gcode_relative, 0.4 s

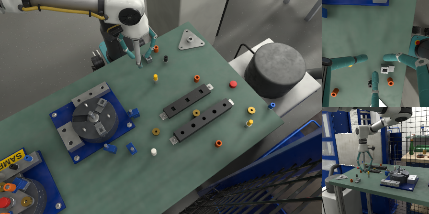R 467 -52 87, -1 0 -100, -92 40 1, 39, tips 0 -26 199, 22 13 199, -23 13 199. Base. Camera 918 -209 742, -36 19 -91, 48 88 -1

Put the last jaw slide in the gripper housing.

G91 G1 X-22.2 Y27.5 Z-29.7 A-0.1 B-0.3 C16.3 S39.2
